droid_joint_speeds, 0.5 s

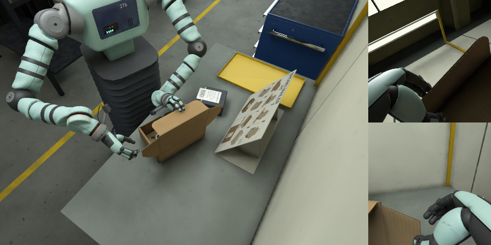R joints 27 53 -25 104 70 -53 78, 534 -214 1045, 15 69 -71, 98 -21 -1, 29, tips 12 19 104, 18 60 105, 3 61 105. L joints 52 19 -93 81 -29 -122 158, 499 15 1036, 100 -1 -5, -5 1 -100, 31, tips 13 -18 104, 18 -62 105, 3 -62 105. Torso joints 355. Base. Camera 969 -314 1773, -47 34 -81, 59 81 1

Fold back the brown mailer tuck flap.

[0.00, 0.00, 0.00, 0.01, 0.00, 0.00, 0.01, 0.64, 0.000, 0.000, 0.000, 0.000, 0.000, 0.000, 0.000, 0.000, 0.000, 0.01, 0.15, -0.02, 0.33, 0.04, 0.02, -0.13, 0.67, 0.000, 0.000, 0.000, 0.000, 0.002, 0.000, 0.000, 0.000, 0.000, 0.000, 0.000, 0.000, 0.000]
